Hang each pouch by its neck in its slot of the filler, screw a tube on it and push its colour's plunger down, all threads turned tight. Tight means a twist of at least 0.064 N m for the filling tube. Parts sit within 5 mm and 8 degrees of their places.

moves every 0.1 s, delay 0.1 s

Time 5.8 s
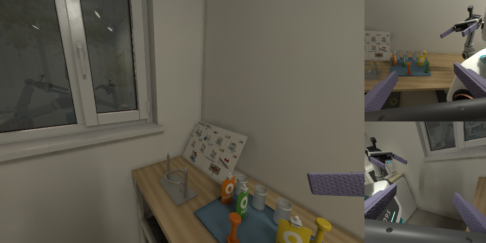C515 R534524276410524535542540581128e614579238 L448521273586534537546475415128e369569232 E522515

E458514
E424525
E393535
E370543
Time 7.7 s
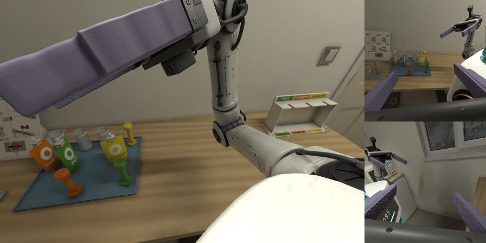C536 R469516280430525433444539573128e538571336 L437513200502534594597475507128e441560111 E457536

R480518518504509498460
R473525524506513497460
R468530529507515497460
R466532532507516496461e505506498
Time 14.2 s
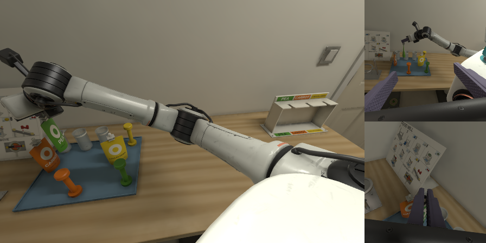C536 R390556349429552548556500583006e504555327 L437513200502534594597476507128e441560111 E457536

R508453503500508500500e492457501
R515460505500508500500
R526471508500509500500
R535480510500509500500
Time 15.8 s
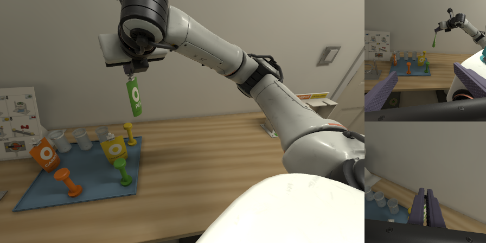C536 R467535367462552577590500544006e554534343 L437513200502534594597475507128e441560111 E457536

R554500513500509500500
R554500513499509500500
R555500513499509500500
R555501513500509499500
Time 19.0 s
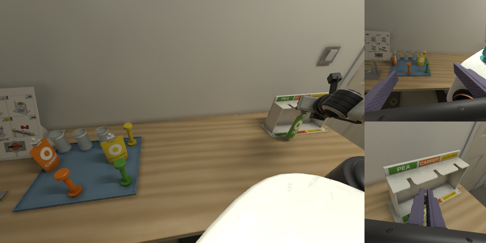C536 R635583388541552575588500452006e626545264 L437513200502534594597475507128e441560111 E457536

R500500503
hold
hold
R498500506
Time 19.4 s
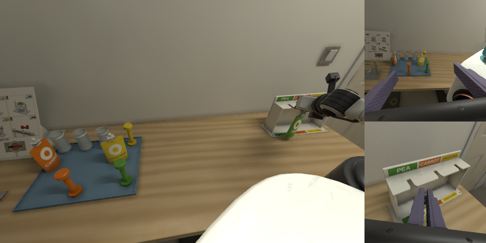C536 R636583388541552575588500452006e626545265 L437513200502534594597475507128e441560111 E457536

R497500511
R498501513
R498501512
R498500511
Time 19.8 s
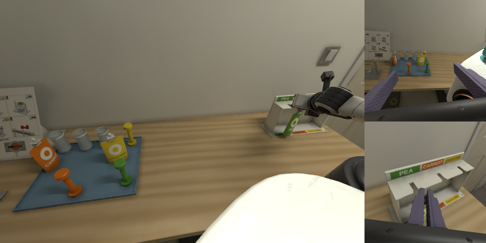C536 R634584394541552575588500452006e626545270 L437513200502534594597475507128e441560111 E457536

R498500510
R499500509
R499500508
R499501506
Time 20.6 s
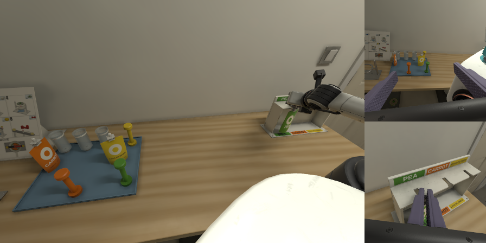C536 R634585399541552575588500452006e625545276 L437513200502534594597475507128e441560111 E457536

R499500510
R498500514
R497500515
R498500514
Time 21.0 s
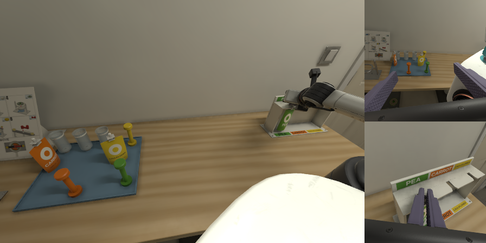C536 R633585405541552575588500452006e624545281 L437513200502534594597475507128e441560111 E457536

R499500511
R499500506
hold
hold
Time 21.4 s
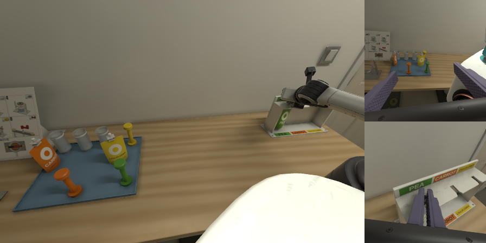C536 R633585408541552575588500452006e624545284 L437513200502534594597475507128e441560111 E457536

R499500500500500500517
hold
R500499500
hold
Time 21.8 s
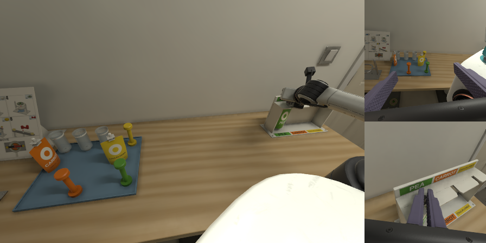C536 R632584408541552575588500452023e624545284 L437513200502534594597475507128e441560111 E457536

hold
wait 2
R499498498
R498494497
R495489494
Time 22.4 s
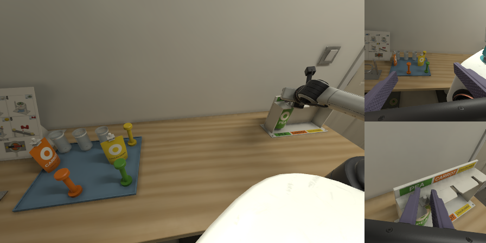C536 R632584407541552575588500452023e624545284 L437513200502534594597475507128e441560111 E457536

R490485491499499500500
R481484489499497500500e502500492
R471486489500495500504e501502494
R461490490500493500500e501501495
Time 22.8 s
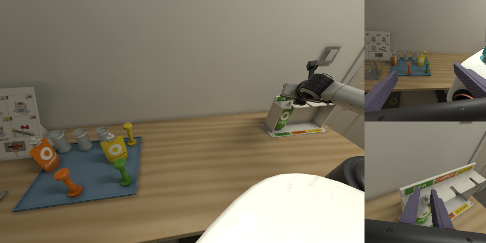C536 R626577403538552576589500455023e625544281 L437512200502534594597476507128e441560111 E457536

R453494492500491500500e500501499
R447498493500489500500
R443501493499488500500
R442502493499488500500
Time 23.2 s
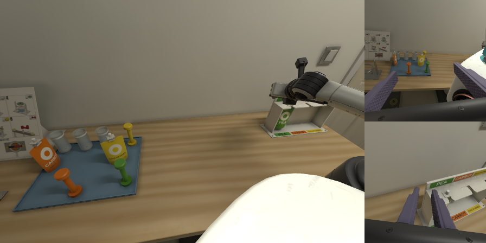C536 R604575400527552581595500468027e624544281 L437513200502534594597476507128e441560111 E457536

R442501493499488500500
R442501493499488500500
R443501493500488500500e494502518
R443502492500488500500
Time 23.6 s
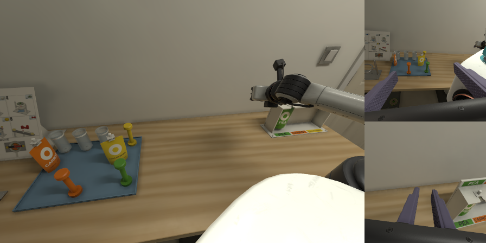C536 R579576397513553584599499486027e623544288 L437513200502534594597476507128e441560111 E457536

R442501492499488500500
R442501492499488500500
R442501492499488500500
R442501492499488500500
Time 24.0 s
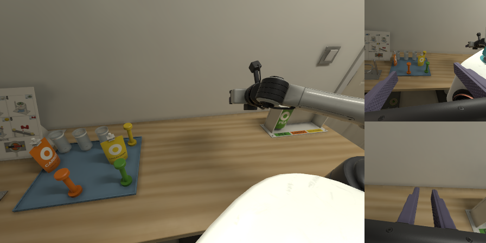C536 R553576393498553585600498504027e618542299 L437513200502534594597475507128e441560111 E457536

R442501492500488500500
R443501492500488500500
R443501491499488500500
R443501491499488500500
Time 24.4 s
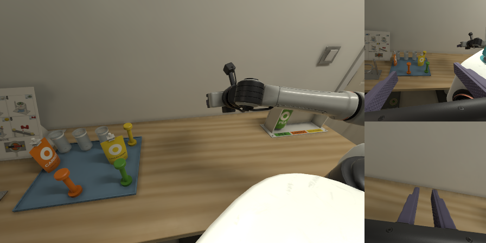C536 R528576390483554582598498522027e609541313 L437513200502534594597476507128e441560111 E457536

R443501490500488500500
R443501488500488500500
R444501486499488500500
R444501484499488501500e469496524 Le500499500
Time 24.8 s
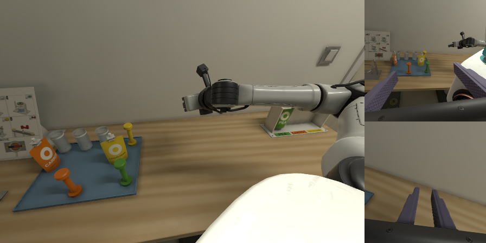C536 R502577385469555578592498539027e596540327 L437513200502534594597476507128e441560111 E457536

R445501482500488501500
R446500481500488500500
R445501480499488500500
R445500481499488500500
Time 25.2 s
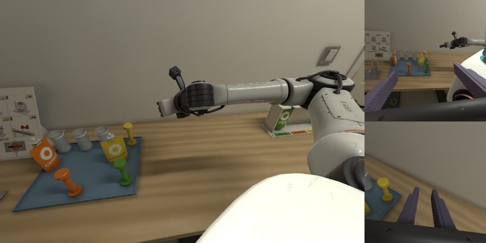C536 R478577377455555570584498555027e581539336 L437513200502534594597476507128e441560111 E457536

R446501480500488500500e463497514
R446501480500488500500e463496512
R446501480500488500500e460496509
R446501479499488500500
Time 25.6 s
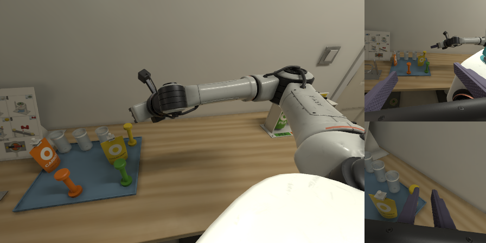C536 R453578369444556561573498569027e563538342 L437513200502534594597475507128e441561111 E457536

R446500479499488500500
R446500480500488501500
R446501480500488501500e461499500
R447501479499488500500e462498498
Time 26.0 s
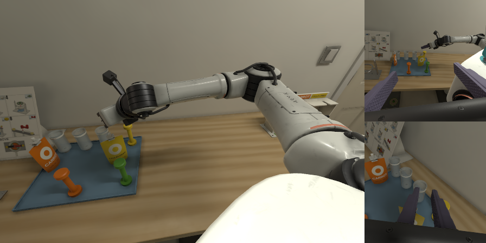C536 R429578360434556549559499581027e545537343 L437512200502534594597476507128e441560111 E457536

R447500479499488500500e460497495
R447501479500488500500
R447501480500488500500
R451503481500489501500
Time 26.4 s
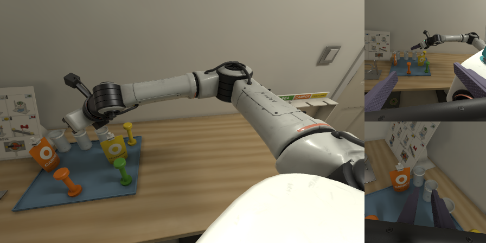C536 R409578352427557538546499589027e531536341 L437512200502534594597476507128e441560111 E457536

R457505484500490501500
R466506488500492500500e474501489
R475506491500494500500e481501491
R486506495e490504495
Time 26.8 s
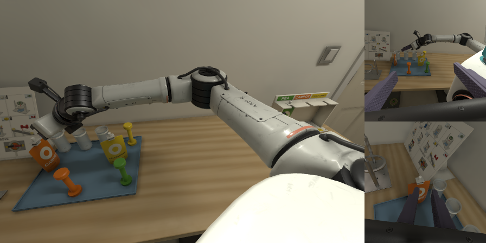C536 R388580344422557526531500595027e514538335 L437512200502534594597475507128e441560111 E457536

R495506498500499500500e496503498 Le501500500
R499503500
hold
hold
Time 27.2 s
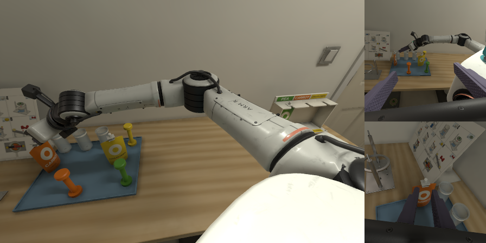C536 R385583343422557524529500596027e513539334 L437513200502534594597476507128e441560111 E457536

R500500500
R499501500
R496502501
R492503503
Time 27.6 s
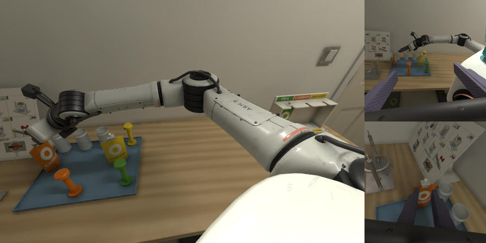C536 R385583343422557524529500596027e512539334 L437513200502534594597475507128e441560111 E457536

R484506505
R477508506
R474509507
R474509507
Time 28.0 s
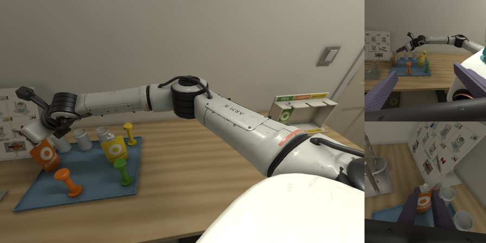C536 R376586346422558524529500596027e503542329 L437513200502534594597476507128e442560111 E457536

R478508507500500501500
R483506505
R490504504
R494501502
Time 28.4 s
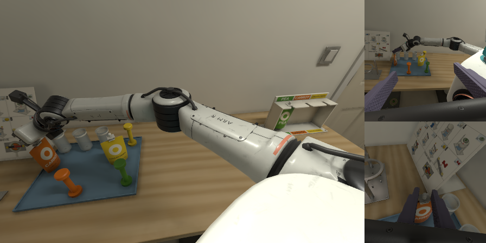C536 R368589348421557524529500596027e495545322 L437513200502534594597476507128e442560111 E457536

R497500501500500500500
hold
hold
R501500500500500500497
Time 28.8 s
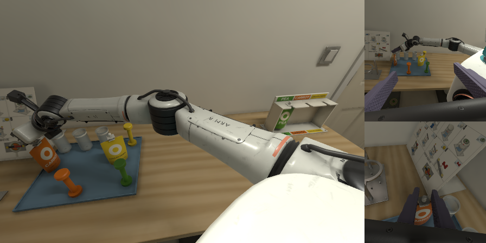C536 R367589349421557524529500596027e494545321 L437513200502534594597475507128e441560111 E457536

hold
R500500500
hold
R500500500500500500497
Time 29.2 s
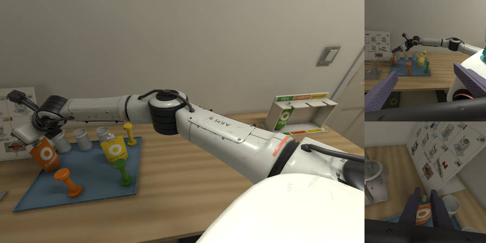C536 R367589349421557524529500596024e494545321 L437513200502534594597475507128e441560111 E457536

hold
R500500500500500500497
hold
R500500500500500500497
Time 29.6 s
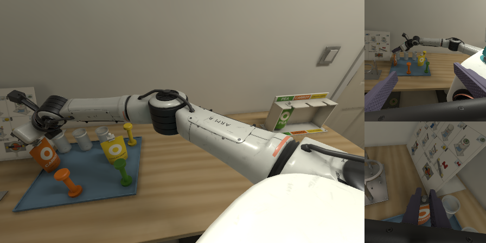C536 R367589349421557524529500596018e494545321 L437513200502534594597475507128e441560111 E457536

hold
R500500500500500500497
hold
R500500500500500500497
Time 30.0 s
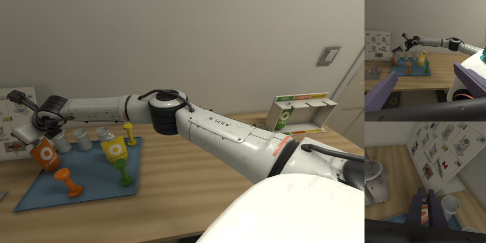C536 R367589349421557524529500596012e494545321 L437513200502534594597475507128e441560111 E457536

hold
R500500500500500500497
hold
hold
hold
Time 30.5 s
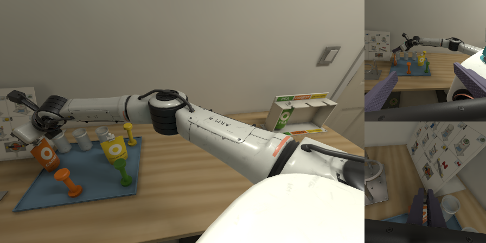C536 R367589349421557524529500596008e494545321 L437513200502534594597475507128e441560111 E457536

R500497500
R501493500
R504486501500501500500
R508479502500502500500
R515470503500503500500
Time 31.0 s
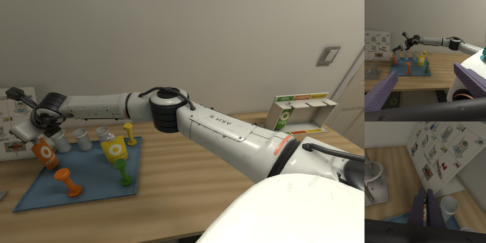C536 R369585349422557524530500595006e497542323 L437513200502534594597475507128e442560111 E457536

R521464503500504500500
R527460505500506500500
R530458506500507500500e524470514
R532458506500507500500
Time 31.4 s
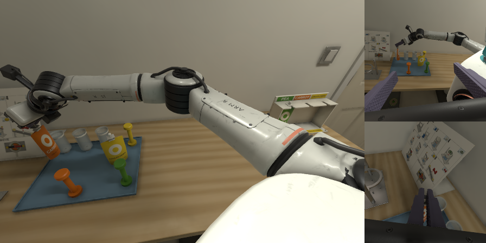C536 R379569351424557530537500593006e507530330 L437513200502534594597475507128e441560111 E457536

R534459506500507499500
R537463507500508499500
R539469507499508500500
R543477507499507500500
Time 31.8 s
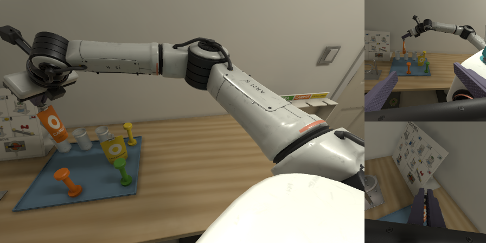C536 R394551353428557539548500588006e519520334 L437512200502534594597475507128e441560111 E457536

R547485508500507500500
R551493509500508499500
R553498510500508499500e541495508
R554500510500507499500
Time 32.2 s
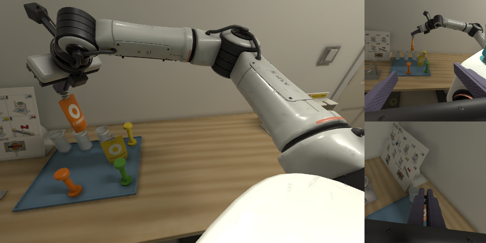C536 R416545356432557547557500582006e537517339 L437512200502534594597475507128e441560111 E457536

R555502509499507499500
R555502509499508500500
R555501509500508500500
R555501509500508499500e544505497
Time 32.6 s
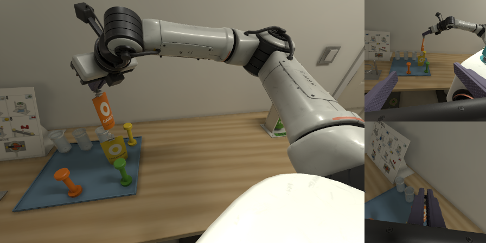C536 R440546360438556555566501575006e557520340 L437513200502534594597475507128e441560111 E457536

R555501510499508499500e543505494
R555501509499507499500e543507491
R555501509500507499500
R555501509500508499500
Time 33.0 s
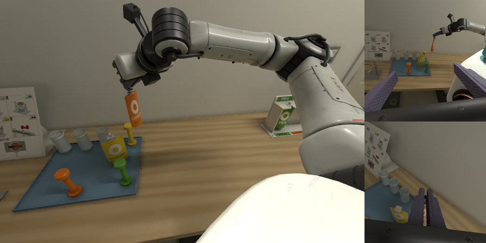C536 R464545364444556561574501567006e576523336 L437513200502534594597475507128e441560111 E457536

R555501509499508499500
R555501509499508499500
R555501510500508499500
R555501509500508500500
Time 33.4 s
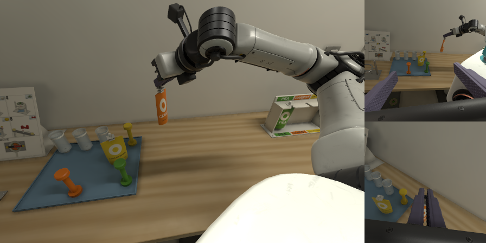C536 R488546368452557567582501558006e594532328 L437513200502534594597475507128e441560111 E457536

R555501509500508500500
R555500509500508499500
R555500509499507499500
R555500508500507500500e524526469
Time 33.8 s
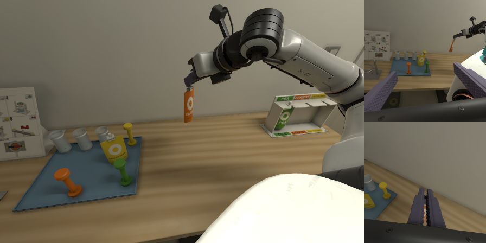C536 R513546371460557572588500548006e608542315 L437513200502534594597475507128e441560111 E457536

R556501508500508500500e520528470
R555503509500508499500e516526471
R554506509500508499500e513523470
R553509508500508500500e512524468
